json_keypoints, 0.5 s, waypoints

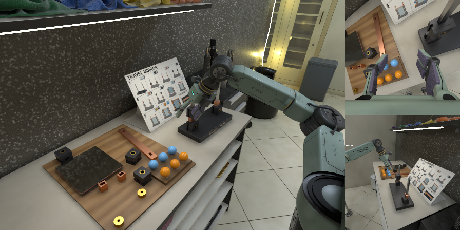R 724 -258 185, 49 1 -87, -42 -88 -25, 72. Base. Camera 320 401 625, 51 -70 -50, -81 -59 1
{"arm": {"points": [665.1, -260.0, 289.5, 742.9, -218.0, 196.1, 704.4, -298.8, 173.4]}, "base": [0.0, 0.0, 0.000]}

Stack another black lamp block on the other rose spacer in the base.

{"arm": {"points": [713.5, -112.9, 286.4, 772.4, -99.4, 172.9, 696.3, -151.0, 164.9]}, "base": [0.2, 0.1, 0.000]}
